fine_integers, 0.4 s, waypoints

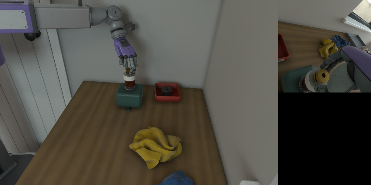R 575 436 936, -1 0 -100, 82 -57 -1, 33, tips 15 24 122, 24 72 123, 7 71 123, -8 28 65, -17 31 56. Camera 938 -260 1353, -34 75 -57, 91 42 1
57549,43611,93555,-27789,-14606,104,3263,1499,2402,12198,2374,7218,12278,685,7111,12285,-787,2830,6523,-1671,3087,5622

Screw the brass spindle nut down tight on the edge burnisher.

57488,43629,93585,-19044,-24931,-25,3641,1508,2208,12196,2377,7238,12277,607,7333,12282,-787,2930,7123,-1777,3183,6651
